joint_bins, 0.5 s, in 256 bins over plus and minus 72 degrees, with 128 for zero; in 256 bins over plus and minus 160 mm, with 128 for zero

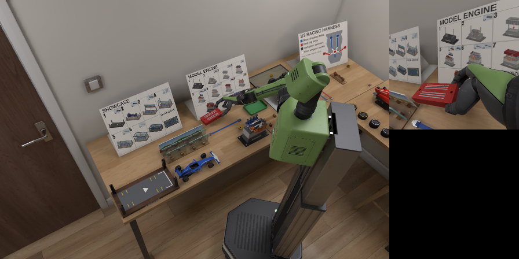R joints -35 60 91 -2 120, 402 -449 84, 48 51 -71, 72 -69 -1, 50, tips 14 15 124, 23 80 125, 6 80 125, -10 43 55. Torso joints 797. Base. Camera 282 830 1447, 14 -62 -77, -98 -21 0

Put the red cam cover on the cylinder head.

128 128 128 128 128 93 128 128 128 128 128 128 128 128 128 128 128 128 168 128 128 128
